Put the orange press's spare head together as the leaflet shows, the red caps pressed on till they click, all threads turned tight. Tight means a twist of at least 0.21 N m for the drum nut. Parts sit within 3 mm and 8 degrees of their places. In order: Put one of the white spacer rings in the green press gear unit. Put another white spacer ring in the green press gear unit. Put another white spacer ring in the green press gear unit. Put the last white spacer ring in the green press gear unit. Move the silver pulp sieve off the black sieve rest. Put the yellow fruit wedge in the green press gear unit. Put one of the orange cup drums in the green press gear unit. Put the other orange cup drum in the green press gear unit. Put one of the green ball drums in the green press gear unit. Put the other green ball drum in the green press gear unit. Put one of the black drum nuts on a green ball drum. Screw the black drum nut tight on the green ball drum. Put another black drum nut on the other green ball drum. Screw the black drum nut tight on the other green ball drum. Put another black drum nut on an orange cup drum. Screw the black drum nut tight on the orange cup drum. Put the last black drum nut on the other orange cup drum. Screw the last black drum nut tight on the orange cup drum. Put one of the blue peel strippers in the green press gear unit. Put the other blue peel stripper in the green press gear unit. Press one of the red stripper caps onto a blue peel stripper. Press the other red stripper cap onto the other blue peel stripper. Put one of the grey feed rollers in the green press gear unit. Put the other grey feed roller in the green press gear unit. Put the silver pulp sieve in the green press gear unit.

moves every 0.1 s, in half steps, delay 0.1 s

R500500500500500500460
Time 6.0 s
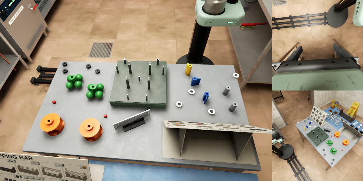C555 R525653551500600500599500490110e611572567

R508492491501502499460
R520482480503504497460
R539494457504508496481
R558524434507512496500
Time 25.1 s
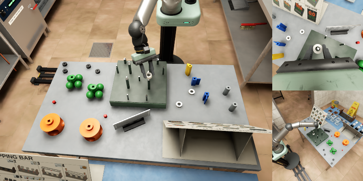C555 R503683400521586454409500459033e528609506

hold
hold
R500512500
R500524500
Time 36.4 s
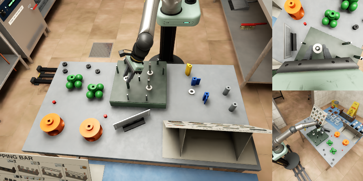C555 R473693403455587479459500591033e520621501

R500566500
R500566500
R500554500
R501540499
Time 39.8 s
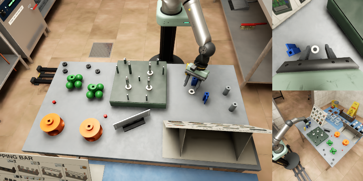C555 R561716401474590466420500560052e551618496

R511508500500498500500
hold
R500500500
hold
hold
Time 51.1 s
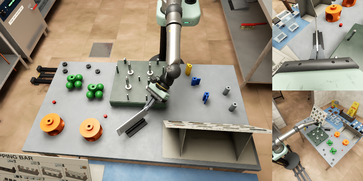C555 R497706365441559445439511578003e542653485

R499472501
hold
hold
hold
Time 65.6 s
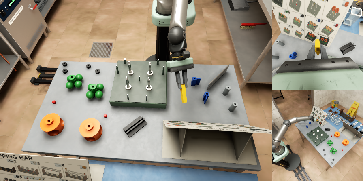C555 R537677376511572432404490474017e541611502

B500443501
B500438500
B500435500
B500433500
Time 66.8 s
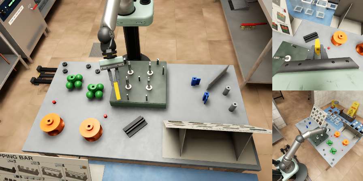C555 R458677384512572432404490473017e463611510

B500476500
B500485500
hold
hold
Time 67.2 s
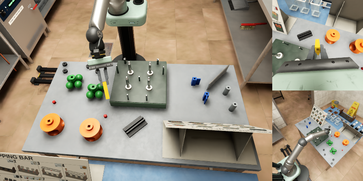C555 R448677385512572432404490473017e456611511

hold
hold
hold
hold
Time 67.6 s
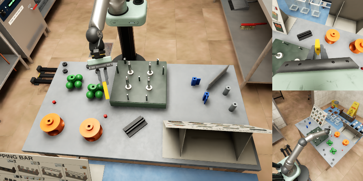C555 R449677385511572432404490473017e456611511

R493512473491502494500
R485528444480506489500
R479546415470508485500
R477550406466510481500
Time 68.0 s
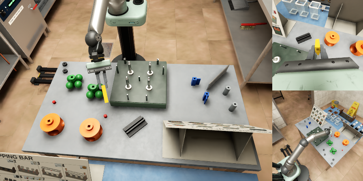C555 R447680379513567427403492476017e453616508

R475546417470510482500
R478534439476506488500
R488516466486504495500
R494506486494502497500
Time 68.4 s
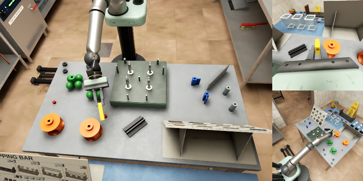C555 R442691361515548413401500483017e441639498

hold
hold
hold
hold
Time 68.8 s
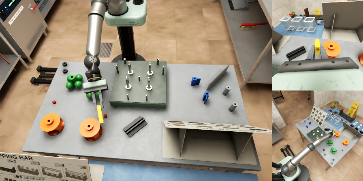C555 R442691360515547413401500483017e440639498

hold
hold
hold
R500498500
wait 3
R480502497
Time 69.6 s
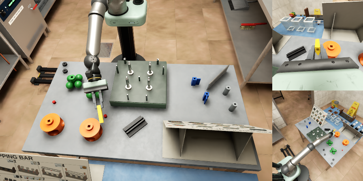C555 R442691360515547413401500483017e440639498

R459504494
R448504491
R449504489500502500500
R448504491
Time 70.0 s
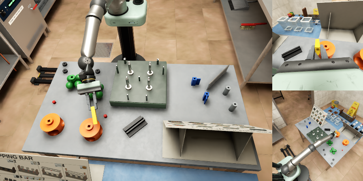C555 R432691358514547413401500484017e437645497

R450508491
R466512495
R486516497
R496516499
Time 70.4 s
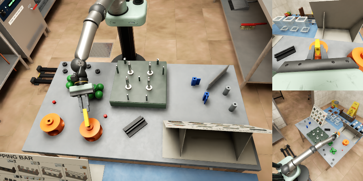C555 R425693357514547413401500484017e434652497

R499516499
hold
hold
hold
hold
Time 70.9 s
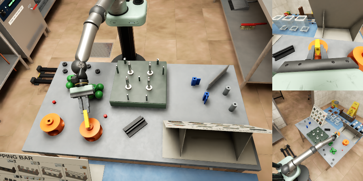C555 R424696357514547413401500484017e433654496

R499500507504500501500
R499498513
R497498517507500501500
R496500518510500501500
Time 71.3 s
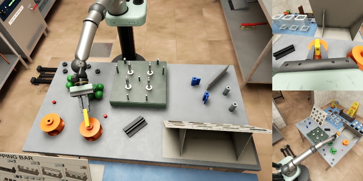C555 R424695359513548413401500484017e433651497

R496502521510500501500
R496502524510500501500
R495500528513500501500
R493500533514500503500
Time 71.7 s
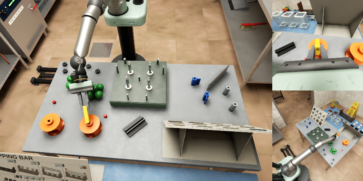C555 R423695363513553416401500485017e434643498

R495500537516500504500
R494498541517500503500
R494498544517500503500
R494498544518500504500
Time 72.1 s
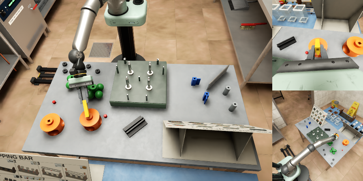C555 R422694371512562423401500485017e435633501

R492496545520500503500
R492494545520500503500
R492494543518500504500
R493494538516500504500
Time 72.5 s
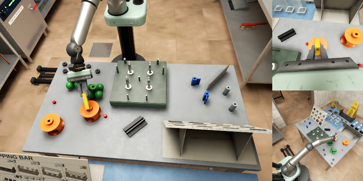C555 R420693382510573432401500485017e438625504

R495496523
R499498507
hold
hold
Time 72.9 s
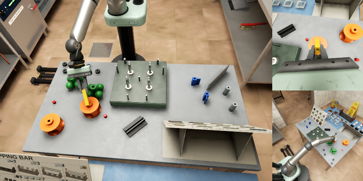C555 R420692386510576436401500485017e440621506

R500488500
R500476500
R500470500
R500474500
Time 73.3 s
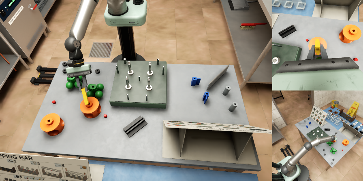C555 R420689386509577436401499485017e440620506

R500484500
R500492500
hold
R500500500
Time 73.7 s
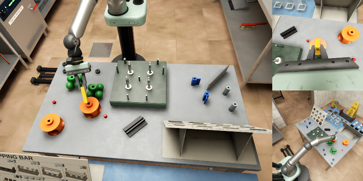C555 R420686386510576436401499485017e441619507

R499498499
R489486489497504500500
R471476478490510502500
R447494457479520502500
R424518437470528502500
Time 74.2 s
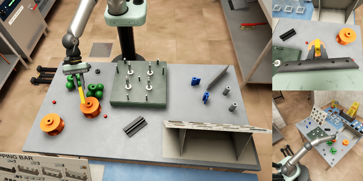C555 R417683383507574434401499488017e440620506

R413532426466530500500
R416528429463530501500
R431522444469524500500
R450516460476518499500
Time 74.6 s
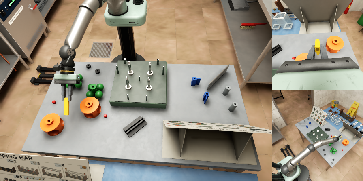C555 R397689367488555417401498512017e432640499

R471508478486510500500
hold
R499498499
R499500499
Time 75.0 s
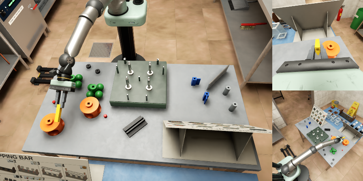C555 R392690363483548414402499519017e431646498

hold
hold
hold
R476502505
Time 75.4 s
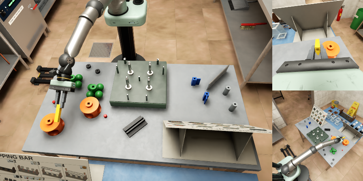C555 R392690363483548414402499519017e431646498

R451504508
R437506511
R439506511
R451512511
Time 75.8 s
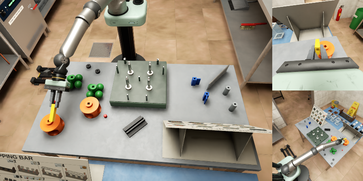C555 R381691365483548414402499519017e423650499

R466516506499500499500
R482518502
R494516500
R500510500
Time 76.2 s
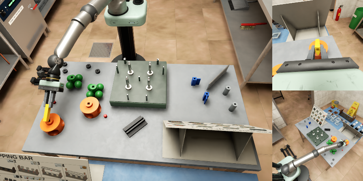C555 R375695366484548414402500519017e419655500

hold
hold
hold
R502498507503498500500
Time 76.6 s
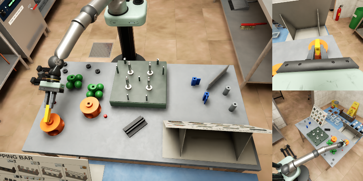C555 R375696366484547413402500519017e419655500

R504498513506498500500
R506498517507498498500
R507502518510498498500
R510500521511496497500
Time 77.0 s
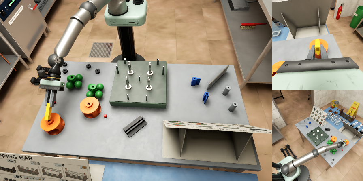C555 R376695369485551415401500517017e420648501

R513500527513496498500
R513500530513496498500
R515500531513494498500
R516498535516494498500
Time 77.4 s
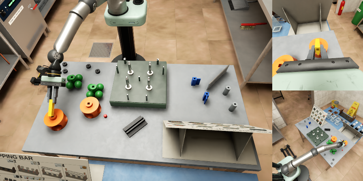C555 R379694374488557418401499514017e421640502

R518498539518494498500
R520498542520494497500
R522496544520492497500
R522496544518492498500
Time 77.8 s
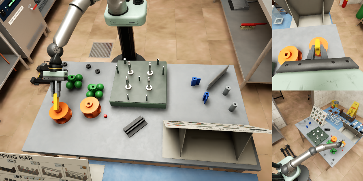C555 R383693383493567426400500509017e424630505

R520494542517494500500
R522494541516494498500
R520494542514492500500
R518496542508492500500
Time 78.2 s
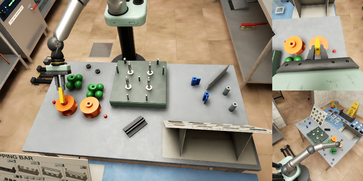C555 R388692393497576435400500504017e428622508

R519498541503494500500
R519500541501494499500
R517500537
R509500523
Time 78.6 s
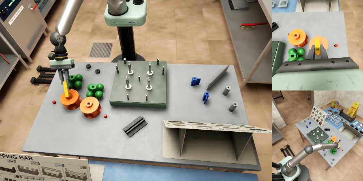C555 R392692402500577436400500499017e429611514

R503500508501498501500
hold
hold
R500490500
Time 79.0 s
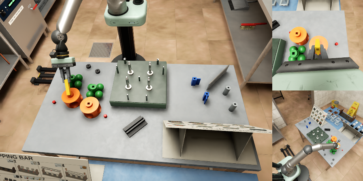C555 R393692403501577436400499498017e429610515

R500478500
R500470500
R499472499
R499482499
